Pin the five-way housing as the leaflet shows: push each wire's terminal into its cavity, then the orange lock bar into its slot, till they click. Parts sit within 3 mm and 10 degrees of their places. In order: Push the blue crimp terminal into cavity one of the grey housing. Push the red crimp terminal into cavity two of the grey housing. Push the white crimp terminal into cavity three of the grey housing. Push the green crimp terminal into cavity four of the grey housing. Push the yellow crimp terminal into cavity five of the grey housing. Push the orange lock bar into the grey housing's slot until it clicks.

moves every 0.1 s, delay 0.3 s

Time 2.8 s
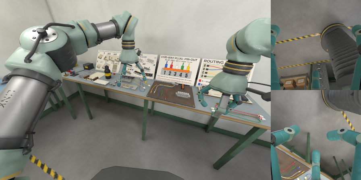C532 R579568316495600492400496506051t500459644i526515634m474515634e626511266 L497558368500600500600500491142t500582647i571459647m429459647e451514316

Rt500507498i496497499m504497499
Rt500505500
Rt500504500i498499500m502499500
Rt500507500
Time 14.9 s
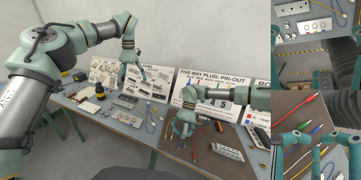C532 R565623322479585451404473496020t500482632i515509633m484509633e616545297 L497558368500600500600500491142t500582647i571459647m429459647e451514316

R497508495
R496504491
R494501487
R493500483
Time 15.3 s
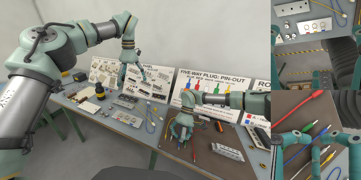C532 R565630322479585452404473496020t500482632i515509633m484509633e616550298 L497558368500600500600500491142t500582647i571459647m429459647e451514316

R492500482
R493501485m499500500
R495501489
R497501493t500499501
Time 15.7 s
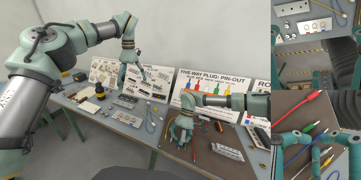C532 R564630319479585452404473496020t500482632i515509633m485509633e617550298 L497558368500600500600500491142t500582647i571459647m429459647e451514316

hold
R499501497499500500500
R499501497
hold
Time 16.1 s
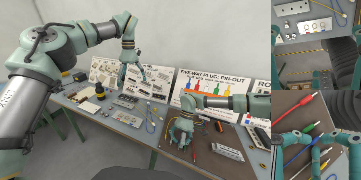C532 R562630316479585452404473496020t500482632i515509633m484509632e618550297 L497558368500600500600500491142t500582647i571459647m429459647e451514316

hold
hold
Rt500499501m499500501
hold
